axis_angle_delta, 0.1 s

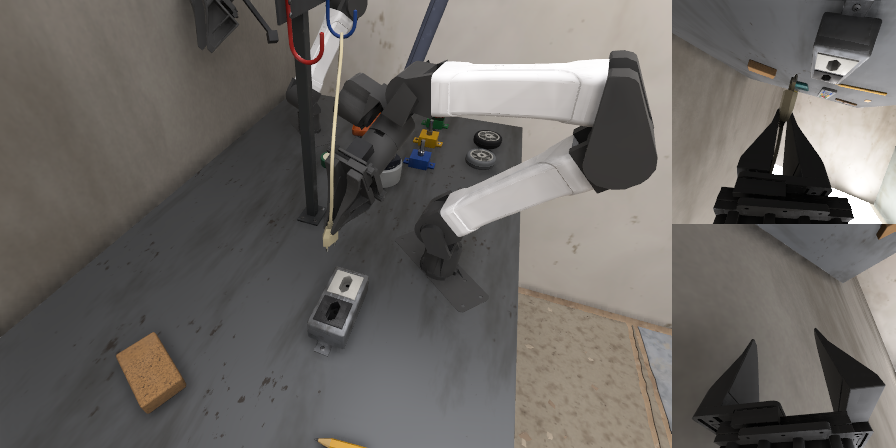R 304 -244 284, 80 18 -57, -9 98 18, 75. L 249 233 131, 83 30 -48, -40 91 -12, 12. Camera 430 602 516, -33 -65 -68, -89 46 0

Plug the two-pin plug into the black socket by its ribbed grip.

left position: 1.2 2.9 0.4; rotation: -0.04 -0.02 1.00 7.9; gripper: 0.7
